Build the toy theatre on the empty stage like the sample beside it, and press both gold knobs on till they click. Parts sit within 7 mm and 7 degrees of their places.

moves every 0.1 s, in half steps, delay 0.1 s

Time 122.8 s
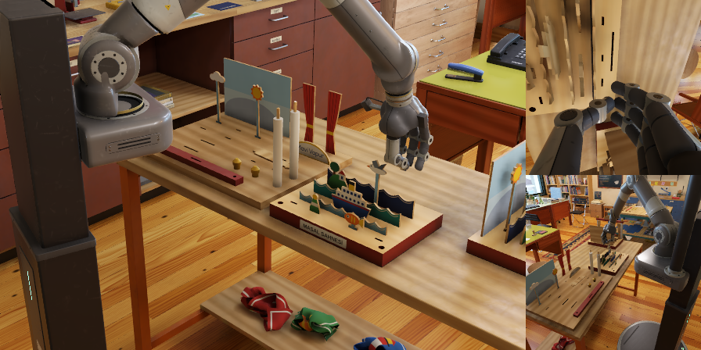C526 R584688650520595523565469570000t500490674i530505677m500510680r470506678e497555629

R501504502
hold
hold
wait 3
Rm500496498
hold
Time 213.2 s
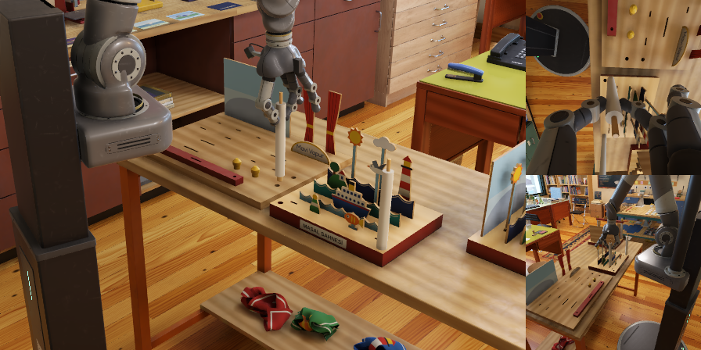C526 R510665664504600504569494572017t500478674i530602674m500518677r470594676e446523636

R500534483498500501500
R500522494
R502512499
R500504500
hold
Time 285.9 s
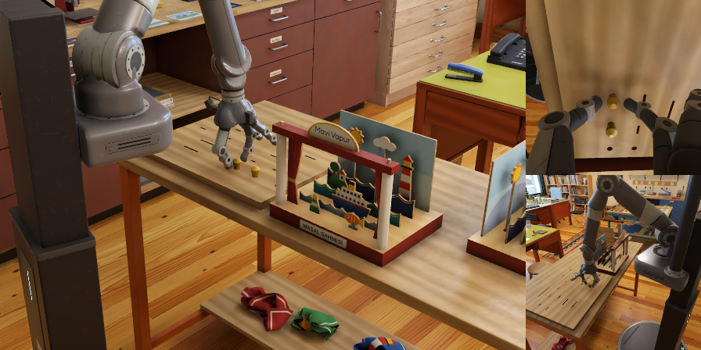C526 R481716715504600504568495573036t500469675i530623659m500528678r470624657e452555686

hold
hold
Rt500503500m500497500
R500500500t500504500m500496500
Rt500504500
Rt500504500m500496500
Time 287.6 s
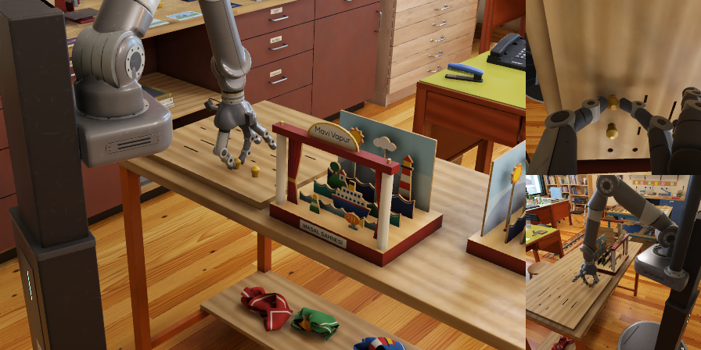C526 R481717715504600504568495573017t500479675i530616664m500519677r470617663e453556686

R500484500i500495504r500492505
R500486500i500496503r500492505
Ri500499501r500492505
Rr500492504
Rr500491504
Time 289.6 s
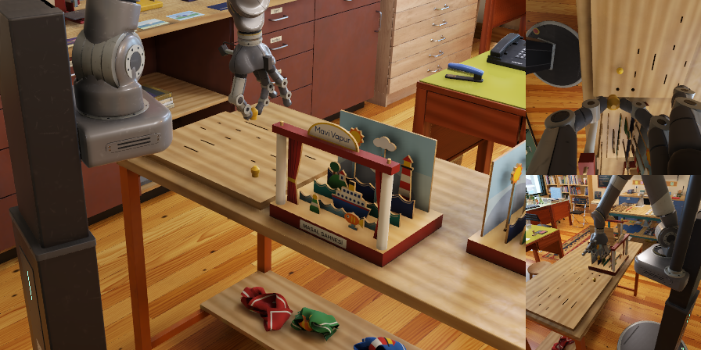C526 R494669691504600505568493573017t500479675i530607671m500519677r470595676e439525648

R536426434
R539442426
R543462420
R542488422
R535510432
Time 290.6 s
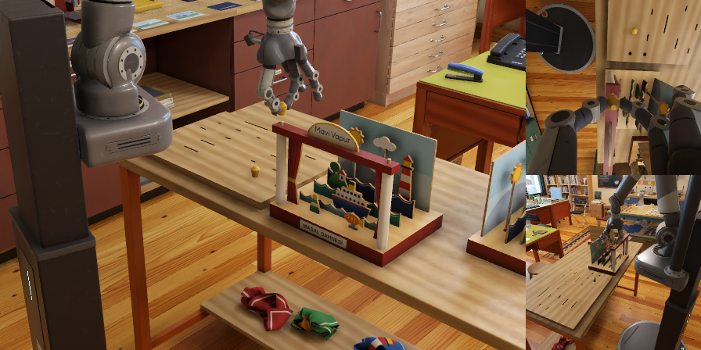C526 R510655659504600504568494573017t500479675i530607671m500519677r470595676e438520631

hold
hold
R500500500
hold
hold
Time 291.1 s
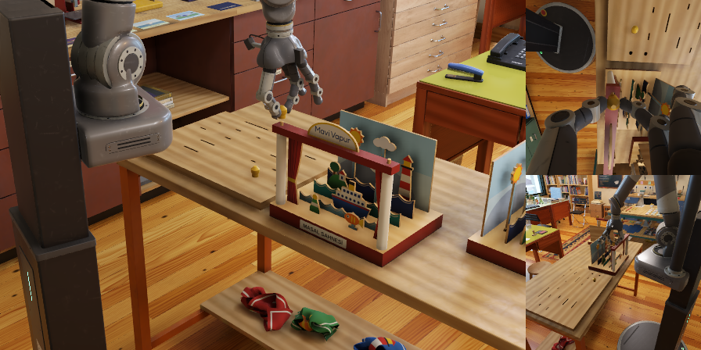C526 R510657659504600504568494573017t500479675i530607671m500519677r470595676e439521632

R500502500
R500506500
R500514500
R502520499
R500522500
R500520500
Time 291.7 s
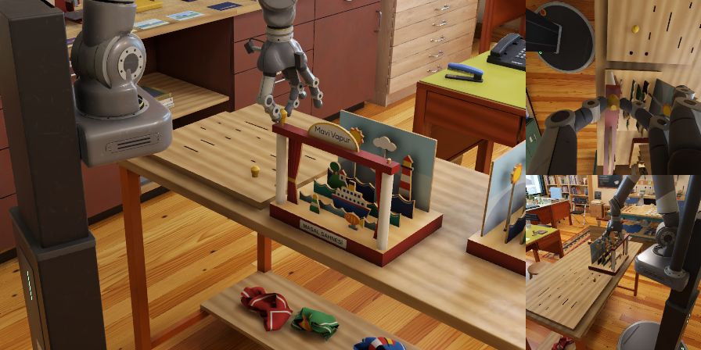C526 R510660659504600504568494573017t500479675i530607671m500519677r470595676e441521634

R500518500
R497522499
R498524501
R498526501
hold
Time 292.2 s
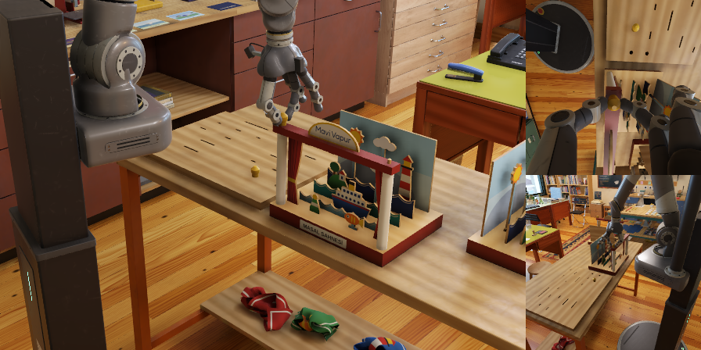C526 R511662659505600504568493573016t500480674i530607671m500520676r470595676e442522636

R497524499
R497516499
R497506499
R497498499
R497492499
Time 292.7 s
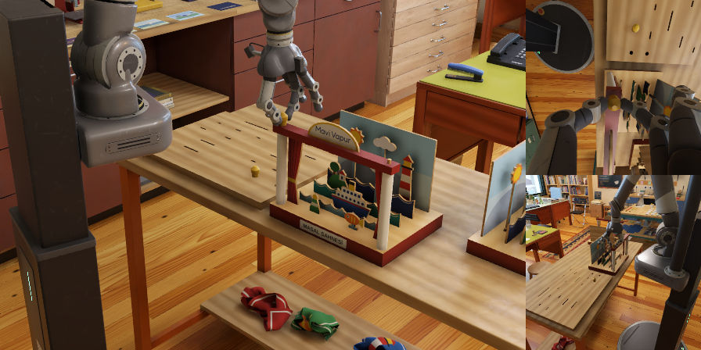C526 R510662659505600504568494573017t500480674i530607671m500520677r470595676e442522635

R500490500
hold
R500496500
hold
hold
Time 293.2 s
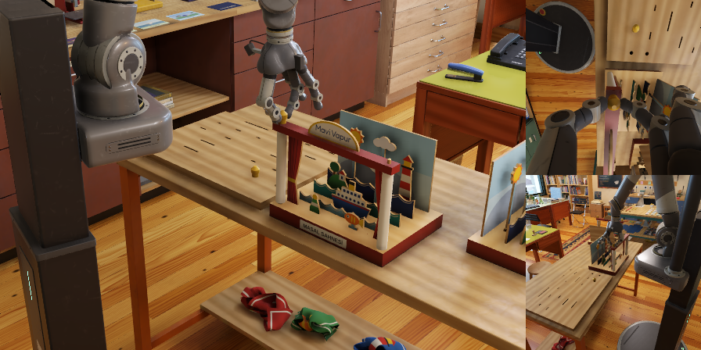C526 R510660659505600504568494573017t500480674i530607671m500520677r470595676e441521634

hold
R500506500
R500510500t500522491i500501499m500465483
Rt500508498i500501500m500487496
Rt500499500i500501500m500501500
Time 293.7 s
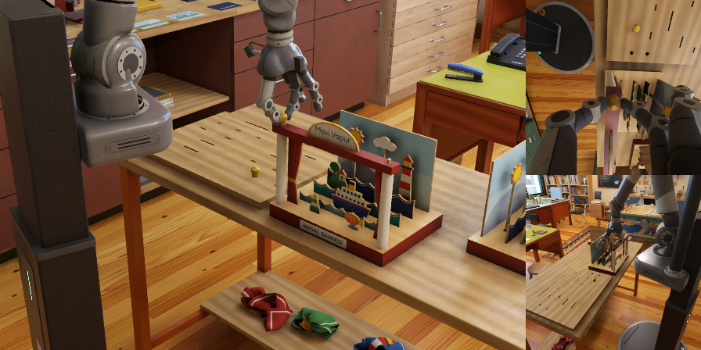C526 R510662659505600504568494573017t500479674i530605672m500520677r470595676e441522635

Rt500498500m500502500
R500502500t500497499m500502499
Rm500502499
Rt500498500i500502499m500502500r500502499
hold
R500498500
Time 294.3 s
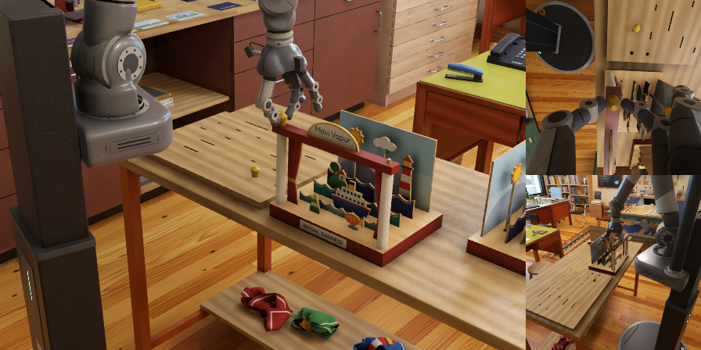C526 R510662659504600504568494573024t500476674i530606672m500523677r470595676e442522635

R500488500
R501478502t500497500i500503498m500502500r500506498
R496468510t500496501i500510493m500503501r500516491
R491466525t500496501i500512490m500503501r500520488
R482480551t500497501i500510492m500503501r500518488
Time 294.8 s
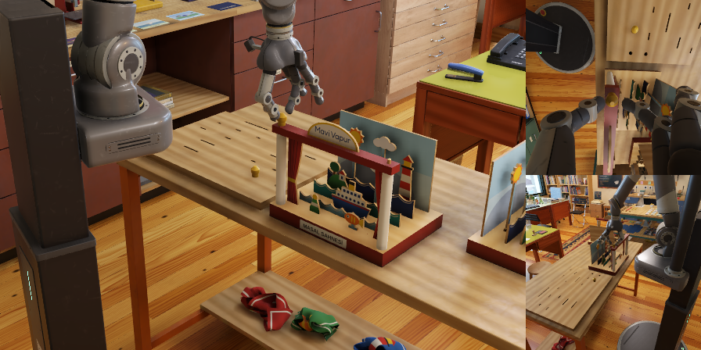C526 R510658659505600504568494573028t500474674i530609669m500525677r470600673e439521632

R473502571i500509492r500512491
R472532579t500498501i500509492r500507494e508512551
R473558578501500502500i500508493r500504496e519522572
R477578570i500505496r500503498e530528579
R480588558i500505496
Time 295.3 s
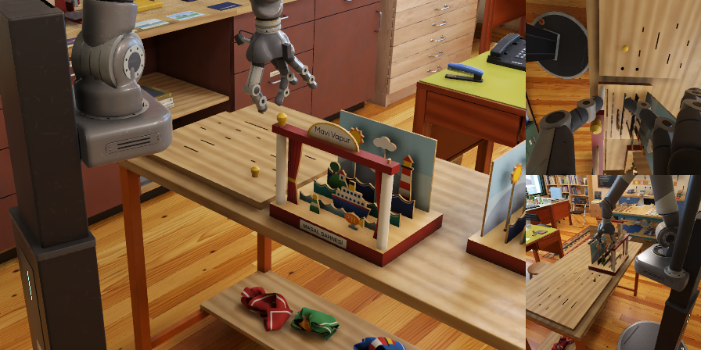C526 R503661678504600503568495573035t500470676i530620661m500528678r470623658e439523642

R482592551
R483592548
R483594548
R484592545i500502498
R485586543r500501499
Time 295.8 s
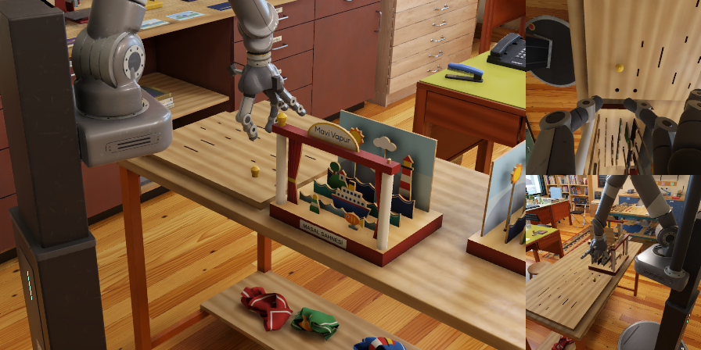C526 R498684692503600503569495573035t500470676i530623658m500528678r470624658e449535663

R487578538
R490562528
R493546520
R496530510
R501518502
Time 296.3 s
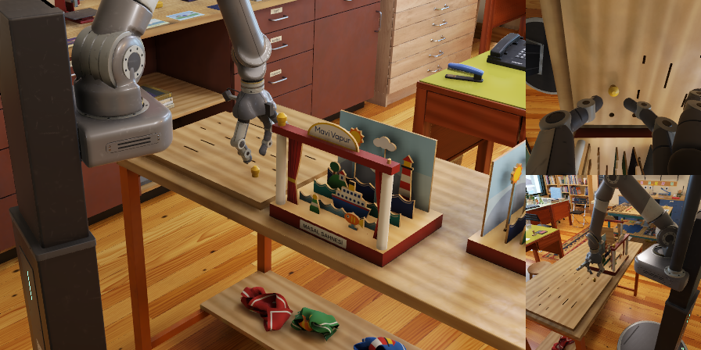C526 R494706702504600503569495573035t500470676i530623659m500528678r470624658e457548677

hold
hold
hold
R500500500
R500502500
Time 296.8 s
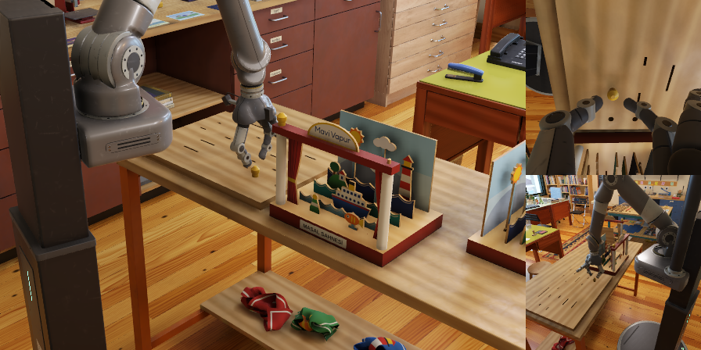C526 R494709703504600504569494573035t500470676i530623659m500528678r470624658e458549677

R500508500
R500518500
R500530500
R500536500
R500528500
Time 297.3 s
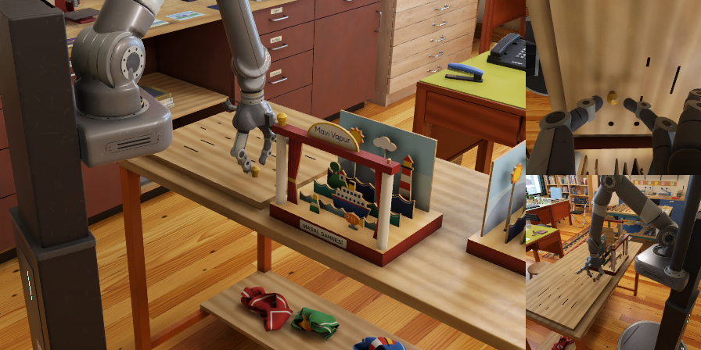C526 R494714703504600504569495573035t500470676i530623659m500528678r470624658e461552679

R500516500
R500508500
hold
hold
Rt500505500i500502498m500496500
Rm500495500
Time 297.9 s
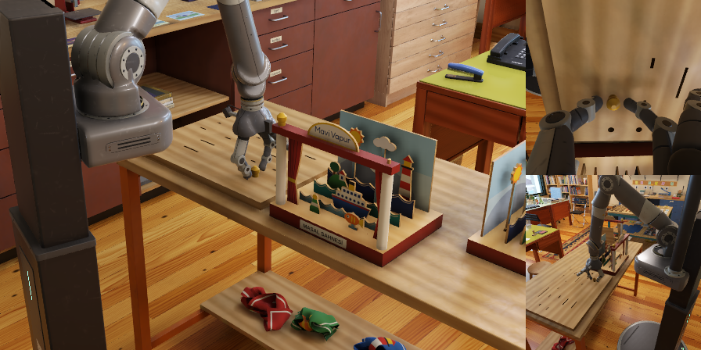C526 R494717703504600504569495573035t500470676i530623659m500528678r470623658e463555680

Rt500506500m500495500
Rt500506500m500495500
Rt500505500m500495500
Rt500506500m500495500
Rt500506498m500492497r500501499
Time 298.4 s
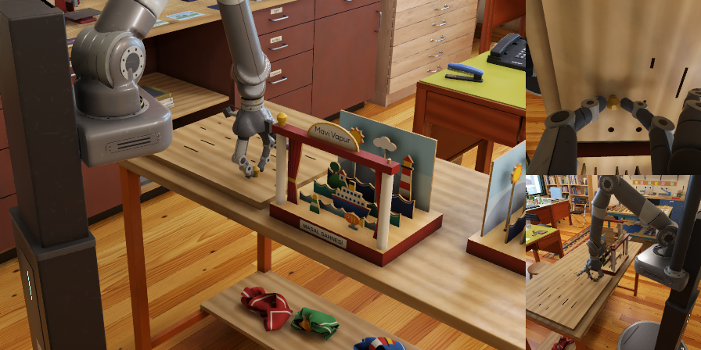C526 R494717703504600504569494573022t500477676i530622660m500522678r470623658e463555680

Rt500517493i500499500m500474488r500498502
Rt500527487i500496504m500459477r500494505
Rt500530484i500493506m500455473r500491507
R499498498t500530485i500493505m500455474r500491507
R499492498i500493505r500494504
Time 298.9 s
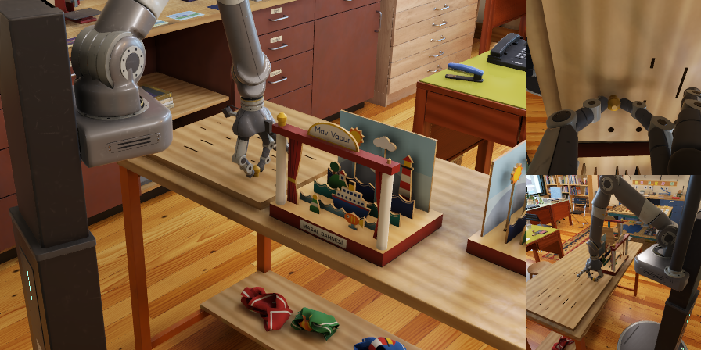C526 R494717703504600504569494573017t500480675i530617664m500520677r470616664e463555680

R500486500i500493505r500497502
R500484500i500493505
R500486500
R500492500i500499501
hold
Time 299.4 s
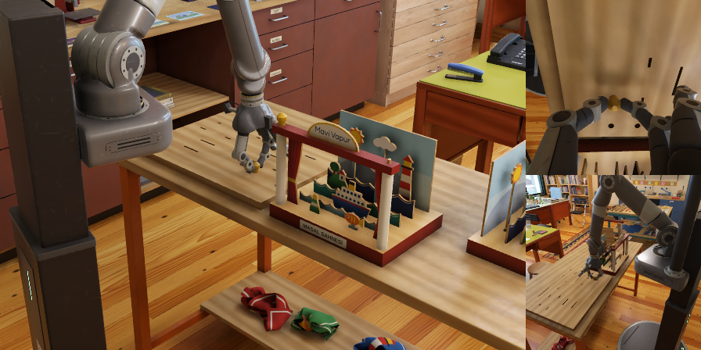C526 R494714703504600504569494573017t500480675i530607671m500520677r470606672e462553679

hold
R505490496
R510476492
R518458482
R528440473
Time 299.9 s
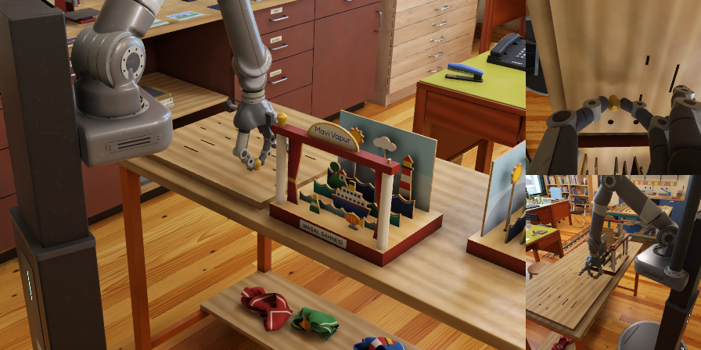C526 R495711702504600504569494573017t500480675i530606672m500520677r470606672e461551678

R537424468e477454460
R543416463e473454455
R543414463
R544416460
R545416458
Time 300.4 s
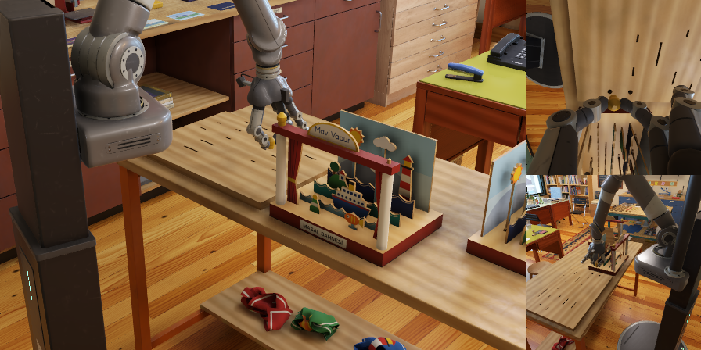C526 R504693694504600505568494573017t500480675i530606672m500520677r470606672e455538665

R547418457
R546420455
R547424451
R551430445
R553438435
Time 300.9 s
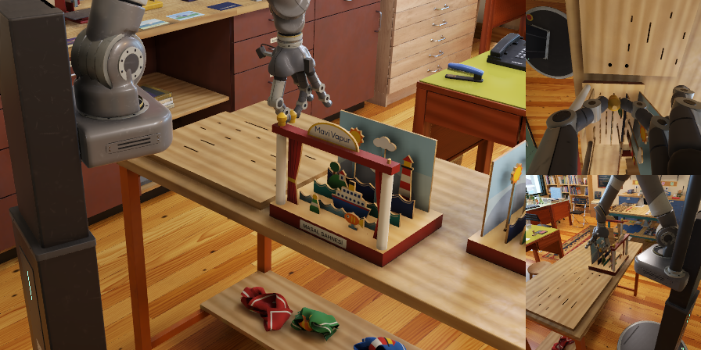C526 R517670682504600505568494573017t500480675i530606672m500520677r470606672e451529650

R554446431
R555450428
R556454425499500498500
R555460423
R554468420
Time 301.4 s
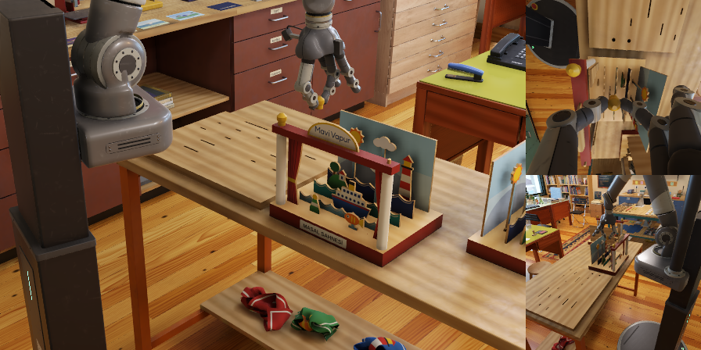C526 R533652661504600505568494573017t500480675i530606672m500520677r470606672e452526640

R554478415
R552490412e532510493
R552500410
R550508411
R550514411
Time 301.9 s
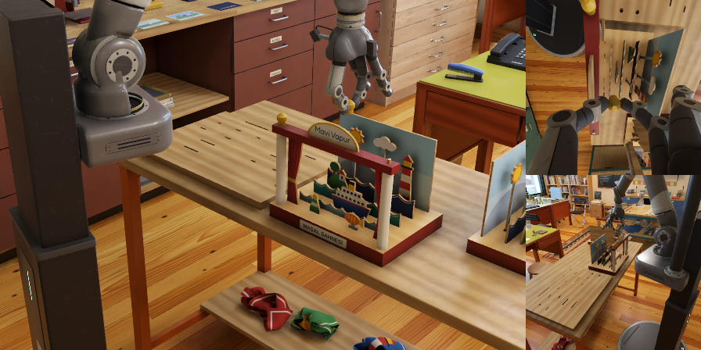C526 R547647640504600505568494573017t500480675i530606672m500520677r470606672e460528636

R547518409
R544522413
R538522424
R531520438
R522516454
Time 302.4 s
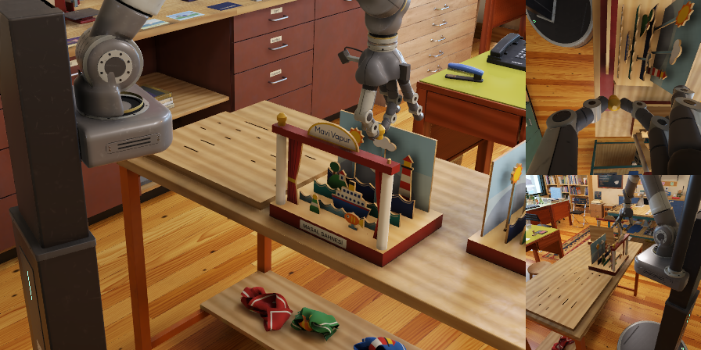C526 R561652614504600505568494573017t500480675i530606672m500520677r470606672e474535631

R516514470
R508514484
R502514495
R500508500499500498500
R500504500
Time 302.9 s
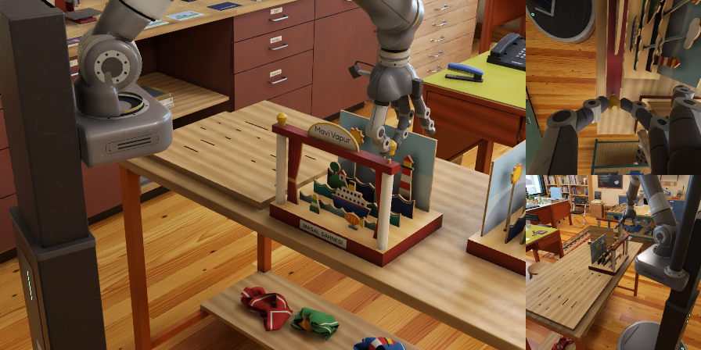C526 R565656606504600504568494573017t500480675i530606672m500520677r470606672e480538628

R500502500
hold
hold
hold
R498502501
R499506503
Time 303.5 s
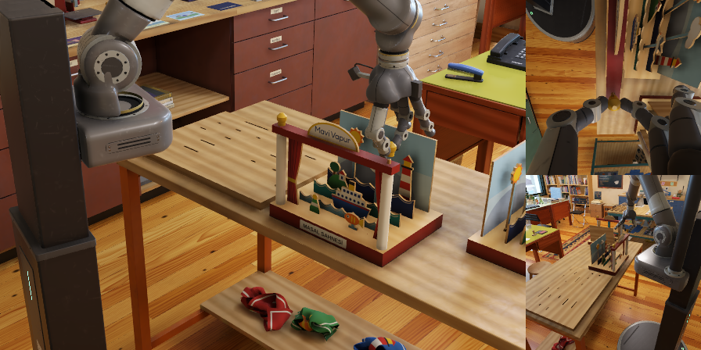C526 R565657606505600504568494573017t500480675i530606672m500520677r470606672e480538628

R499512503
R500520500
R499522498
R500520500
R500516500
